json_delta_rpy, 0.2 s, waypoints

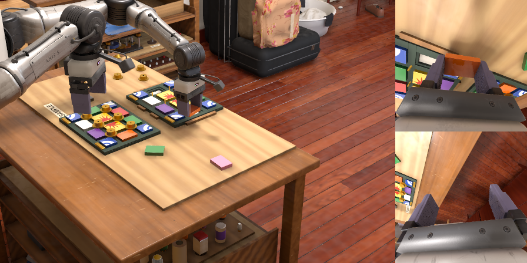R 460 -203 358, 0 0 -100, 0 -100 0, 94. L 582 314 81, 0 -1 -100, -43 -91 1, 55. Base. Camera 941 -1415 991, -17 85 -49, 98 19 -1

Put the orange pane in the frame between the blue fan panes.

{"right": {"position": {"x": 0.1, "y": 0.1, "z": 0.7}}, "left": {"position": {"x": -4.7, "y": 57.9, "z": -2.0}, "rotation": {"roll": 0.5, "pitch": -0.1, "yaw": -10.0}, "grip": 0.50}, "base": {"forward": 0.1, "left": -0.1, "turn_left": 0.0}}
